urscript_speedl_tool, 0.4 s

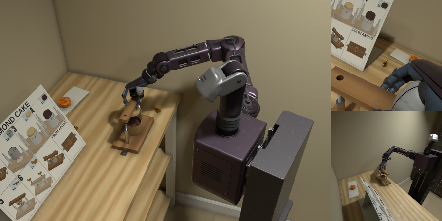R -135 1018 1167, -12 91 -39, -96 0 30, 26, tips 13 20 104, 19 58 105, 5 58 105, -9 35 47, -18 35 43. Base. Camera 2042, 0 67 74, 100 1 0

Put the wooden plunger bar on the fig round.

speedl(in_tool([-0.021, -0.001, 0.057, 0.00, 0.00, 0.00]), a=5)
rq_move(219)
set_thumb([0.000, 0.000, 0.000])
set_index([0.000, 0.000, 0.000])
set_middle([0.000, 0.000, 0.000])
set_ring([0.000, 0.000, 0.000])
set_little([0.000, 0.000, 0.000])
set_base([0.000, 0.000, 0.000])
